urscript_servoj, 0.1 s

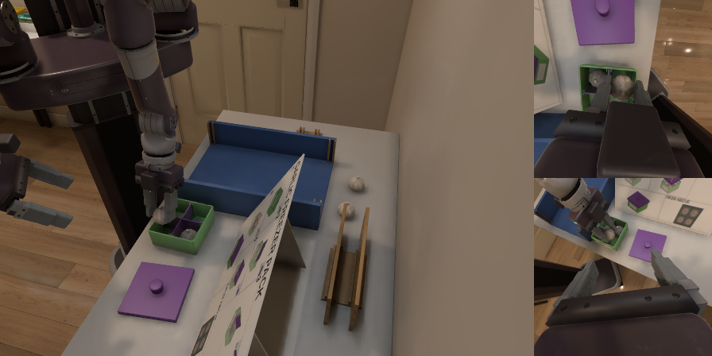R joints 22 41 12 117 67 46 16, 391 -166 245, 10 67 -73, 98 -19 -4, 94. L joints -28 59 12 117 -16 -25 -9, 365 -1 96, 19 -23 -95, -79 -61 -1, 41. Torso joints 859. Base. Camera 1029 -83 751, -65 36 -67, 49 87 -2
servoj([0.3927, 0.7123, 0.2106, 2.0481, 1.1651, 0.8044, 0.2853]) # right
rq_move(0) # right
servoj([-0.4842, 1.0323, 0.2044, 2.0447, -0.2776, -0.4411, -0.1566]) # left
rq_move(143) # left
set_torso([0.859])
set_base([0.000, 0.000, 0.0000])

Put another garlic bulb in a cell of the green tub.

servoj([0.3923, 0.6897, 0.2067, 2.0567, 1.1499, 0.8113, 0.3079]) # right
servoj([-0.4775, 1.0364, 0.2067, 2.0450, -0.2904, -0.4518, -0.1462]) # left
rq_move(164) # left
set_torso([0.851])
set_base([0.000, 0.000, -0.0004])
